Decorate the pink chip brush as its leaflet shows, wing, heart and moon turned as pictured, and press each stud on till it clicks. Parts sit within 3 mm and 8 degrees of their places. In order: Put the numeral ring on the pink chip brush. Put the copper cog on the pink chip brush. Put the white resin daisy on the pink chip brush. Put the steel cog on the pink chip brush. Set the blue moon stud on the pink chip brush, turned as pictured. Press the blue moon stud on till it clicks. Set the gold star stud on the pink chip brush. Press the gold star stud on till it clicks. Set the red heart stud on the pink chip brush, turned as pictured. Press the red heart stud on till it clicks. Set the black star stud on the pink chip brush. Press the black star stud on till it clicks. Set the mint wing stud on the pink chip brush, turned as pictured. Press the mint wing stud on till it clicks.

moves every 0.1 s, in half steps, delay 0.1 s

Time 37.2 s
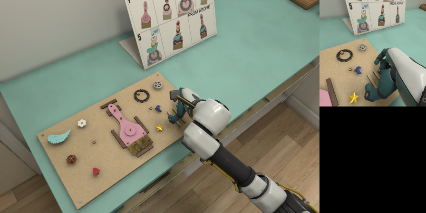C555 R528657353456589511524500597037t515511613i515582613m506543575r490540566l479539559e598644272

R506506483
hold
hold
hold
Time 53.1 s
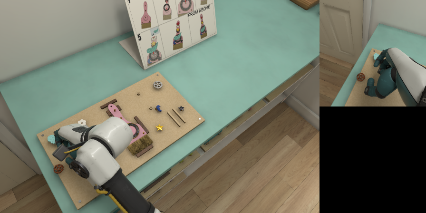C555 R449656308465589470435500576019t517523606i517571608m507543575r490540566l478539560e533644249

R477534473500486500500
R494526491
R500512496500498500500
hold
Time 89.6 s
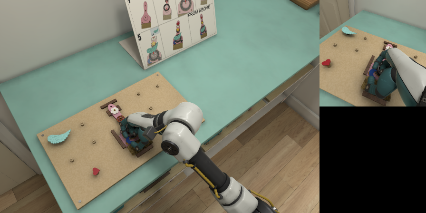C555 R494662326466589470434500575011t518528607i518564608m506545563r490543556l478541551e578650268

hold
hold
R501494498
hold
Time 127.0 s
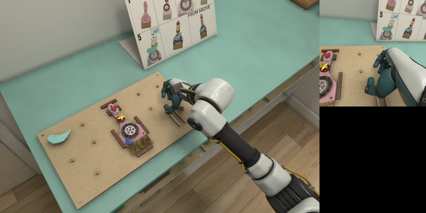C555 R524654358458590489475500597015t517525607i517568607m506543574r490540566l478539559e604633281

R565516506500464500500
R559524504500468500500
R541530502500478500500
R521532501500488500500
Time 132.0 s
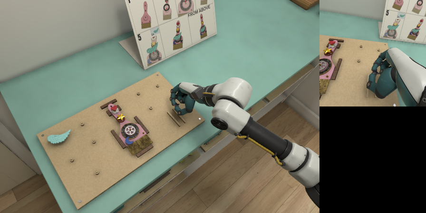C555 R527654353458590485467500594002t518534606i519557607m506545563r490543556l478542551e614626282

R425498438500536500500
R427506440500536500500
R432518443500534500500
R441528448501530498500
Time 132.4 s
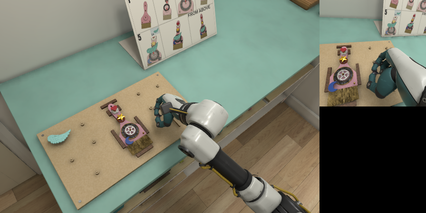C555 R510654340455589498495500600002t517534606i519557607m506545563r490543556l478542551e581652265

R461536464501520498500
R481534481
R499522494
R501508498
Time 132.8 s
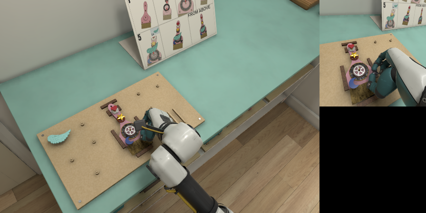C555 R503661335455589503507500600002t517534606i519557607m506545563r490543556l478542551e571656255

hold
hold
hold
R499498497
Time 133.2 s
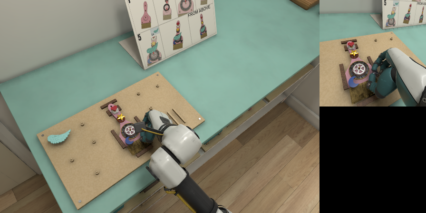C555 R503661335455589503507500600002t517534606i519557607m506545563r490543556l478542551e571656254

R497500498
R497504498
R497504498
R499506497
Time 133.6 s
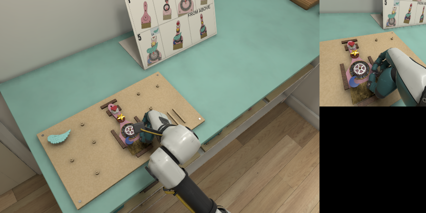C555 R503662335455589503507500600002t517534606i519557607m506545563r490543556l478542551e571657254

R499506497
R501504498
hold
hold
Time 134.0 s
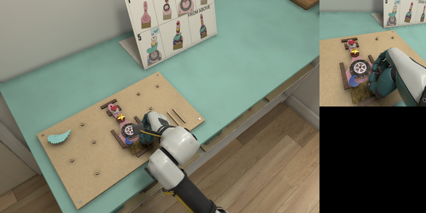C555 R503664335455589503507500600002t517534606i519557607m506545563r490543556l478542551e571657254

hold
Rt501503499i501495498
Rt500501499i500498499
Rt500499500i500501500
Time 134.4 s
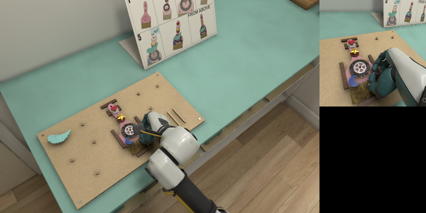C555 R503664335455589503507500600002t518534606i519557608m506545563r490543556l478542551e571657254

Rt500496501i500503500
Rt500494501i500505499
Rt500492501i499508499m500499505r500498504l500498503
Rt500496500i499506500m500499506l500499503
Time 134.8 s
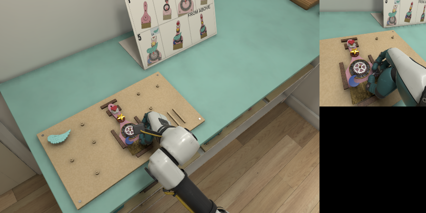C555 R503664335455589503507500600010t518528607i518563607m506545564r490543556l478542552e571657254

Rt500499500m500500506r500498507l500499504
Rm500500506l500499502
Rm500499505r500500504l501498504
Rm500499504r500500502
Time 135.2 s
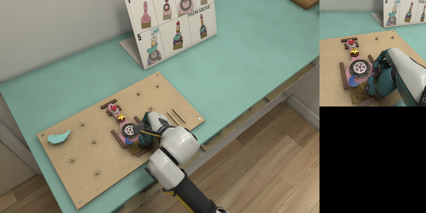C555 R503664335455589503507500600013t518527607i518566608m506544572r490541563l478540556e571657254

Rr500500502l501499503
Rr500500502
Rl500500501
R499490497l500500501
R502480497
R505476496t500502499i500499500
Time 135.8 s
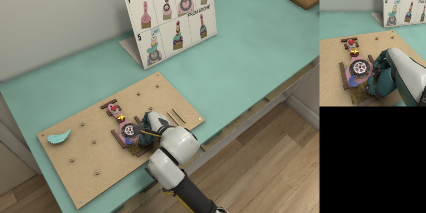C555 R503663335455589503507500600012t518527607i518566608m506543574r490541566l479539559e571657254

R507484497t500504498i500497499m500500498r500500498l500500498
R507492497t500501500i500499500m500500501r500499500l501500500
Rt500503499i500497499m500500499r500500499l500500499
Rt500499500i500499500m500500501r500500501l500500501
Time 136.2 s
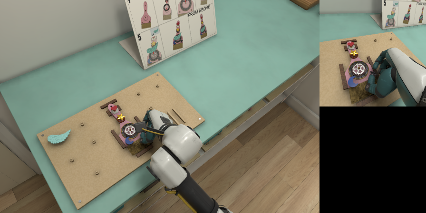C555 R504661335455589503507499600009t518530606i518564607m506543573r490540565l479539559e572656255

Rt500502499i500497499m500500499r500500499l500500499
Rt500503501i500496501m500500501r500500501l500500501
hold
Rt500503501i500496501
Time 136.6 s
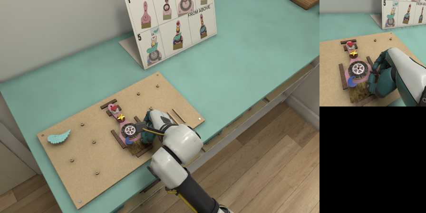C555 R504661335455589503507500600004t518533606i518560608m507543574r490540566l478539559e572656255

Rt500503500i501495500
Ri501495500
Rt500499500i501495500
Rt500497500i501495500
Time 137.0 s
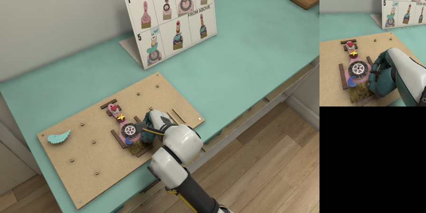C555 R504661335455589503507500600000t518535606i519555608m507543574r490540566l478539560e572656255

Rt500500499i500498499
Rt500505498i500497498m500500497r500500498l501501498
Rt500505500i500499500m499500500r499500500l501500500
R499498497t500504501m500500501
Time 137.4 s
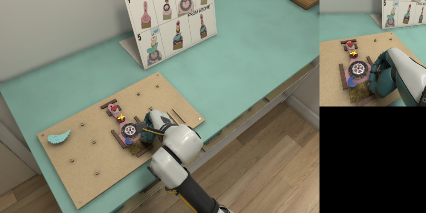C555 R504661335455589503507500600000t518537605i519551607m506543572r490540565l479539559e572656255

R499504497t500503501r500500501l500500501
R499508497t500504500
R501510498t500505500
R502510497t500501499i500498499
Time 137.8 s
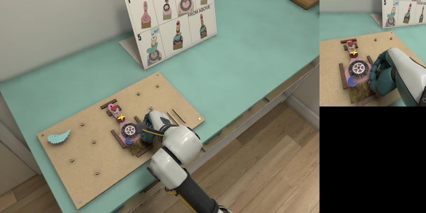C555 R504662335455589504507499600000t518539607i519552608m507543574r490540566l479539559e572657254

R501514498t500503498i500496498m500500498r500500498l500500498
R501518498t500504497i500495497m500500497r500500497
R501520498i501496498m500500497l501500497
R501520498t500504499m500500497r500500497
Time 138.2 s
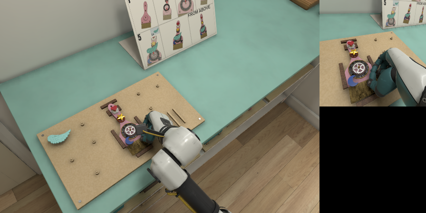C555 R504663335455589504507498600000t518539605i520550606m507543572r490540563l479539557e572657254

Rm500500497r500500497l501501498
R501518498m500500497l500500498
Rm500500497r500500497l500500498
hold
R501514498t499505499i500496499m500500497r500501497l500501498
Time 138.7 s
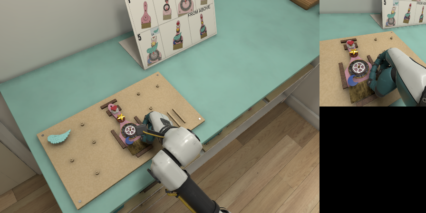C555 R504663335455589504507498600000t519539605i520550605m507543567r490540560l479540554e573657254

R499500497t500507498i501494498m500500497l500501498
R495482497m500500497r500501498l500501498
R470460495498498499500t500507497m500501498l500501498
R440444490500496500500
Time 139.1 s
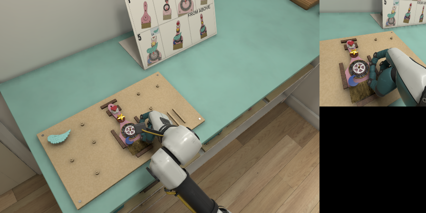C555 R503661335456590503507500600000t518540606i523549606m507543564r490541557l478541552e572657254

R413450485500494500500t500500501i496501499m500500502r500500501l500500501
R400468482500492500500t499489502i495514502m500500506r500499502l501498505
R396482484500492500500t497480501i494524501m499501508r500499506
R394488485500492500500t499481501i497523501m500500506l500499506
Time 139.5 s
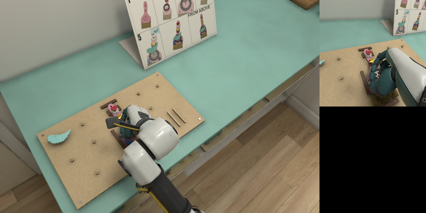C555 R483653332455590500501500600007t517531607i519561608m506544569r491540560l479539555e547651252

R392492484500492500500t499487501i497514500m500500505
R393496482499492502500t501495500m500499503r500500502
R395500483499492502500t500498499r500500502
R396504484499492502500l501500501
